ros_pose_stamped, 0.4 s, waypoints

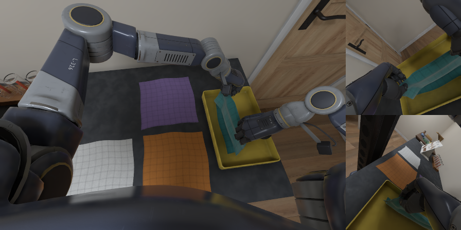R 276 -231 124, 0 0 -100, -28 96 0, 0, tips 16 45 122, 21 57 126, 4 55 125, -13 50 122, -28 52 109. L 463 -176 123, -1 1 -100, -27 96 1, 0, tips 17 -45 121, 21 -58 125, 4 -60 124, -12 -55 122, -28 -56 109. Base. Head 6 64. Camera 95 4 652, 43 5 -90, 10 -99 0
right_pose: {position: {x: 0.2755, y: -0.2315, z: 0.1236}, orientation: {x: 0.139, y: -0.990, z: -0.001, w: 0.000}}
right_gripper: {position: 0.0000}
right_thumb: {thumb_x: 0.0162, thumb_y: 0.0454, thumb_z: 0.1221}
right_index: {index_x: 0.0211, index_y: 0.0573, index_z: 0.1258}
right_middle: {middle_x: 0.0042, middle_y: 0.0545, middle_z: 0.1249}
right_ring: {ring_x: -0.0126, ring_y: 0.0500, ring_z: 0.1217}
right_little: {little_x: -0.0275, little_y: 0.0523, little_z: 0.1092}
left_pose: {position: {x: 0.4630, y: -0.1764, z: 0.1233}, orientation: {x: 0.139, y: -0.990, z: -0.003, w: 0.003}}
left_gripper: {position: 0.0000}
left_thumb: {thumb_x: 0.0167, thumb_y: -0.0446, thumb_z: 0.1212}
left_index: {index_x: 0.0214, index_y: -0.0584, index_z: 0.1251}
left_middle: {middle_x: 0.0038, middle_y: -0.0595, middle_z: 0.1245}
left_ring: {ring_x: -0.0125, ring_y: -0.0552, ring_z: 0.1220}
left_little: {little_x: -0.0279, little_y: -0.0565, little_z: 0.1094}
base: {forward: 0.0000, left: 0.0000, turn_left: 0.000}
head: {pan: 0.101, tilt: 1.120}

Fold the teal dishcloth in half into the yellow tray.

right_pose: {position: {x: 0.2711, y: -0.2124, z: 0.1247}, orientation: {x: 0.106, y: -0.994, z: 0.000, w: 0.002}}
right_gripper: {position: 0.0001}
right_thumb: {thumb_x: 0.0172, thumb_y: 0.0583, thumb_z: 0.1162}
right_index: {index_x: 0.0201, index_y: 0.0449, index_z: 0.1208}
right_middle: {middle_x: 0.0041, middle_y: 0.0506, middle_z: 0.1231}
left_pose: {position: {x: 0.4616, y: -0.1703, z: 0.1248}, orientation: {x: 0.104, y: -0.995, z: -0.001, w: 0.000}}
left_thumb: {thumb_x: 0.0167, thumb_y: -0.0539, thumb_z: 0.1170}
left_index: {index_x: 0.0207, index_y: -0.0487, index_z: 0.1216}
left_middle: {middle_x: 0.0040, middle_y: -0.0565, middle_z: 0.1232}
left_ring: {ring_x: -0.0125, ring_y: -0.0557, ring_z: 0.1219}
left_little: {little_x: -0.0279, little_y: -0.0564, little_z: 0.1094}
base: {forward: 0.0000, left: -0.0001, turn_left: 0.000}
head: {pan: 0.101, tilt: 1.119}
